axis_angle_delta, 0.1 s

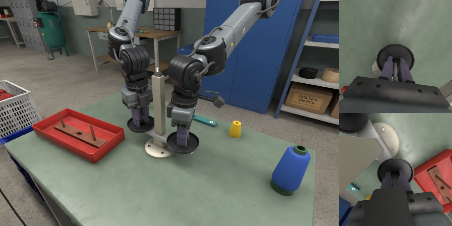R 508 -68 821, 0 0 -100, 87 -49 0, 23. L 534 101 820, 0 0 -100, 98 19 0, 19. Base. Camera 930 255 1171, -76 -38 -52, -45 90 -1

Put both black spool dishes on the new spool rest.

right position: 0.0 0.0 -0.1; rotation: -0.16 0.79 0.60 0.1; gripper: 3.9
left position: 0.0 0.1 -0.1; rotation: 0.87 0.03 0.49 0.2; gripper: 4.0
base: 0.0 0.0 0.0
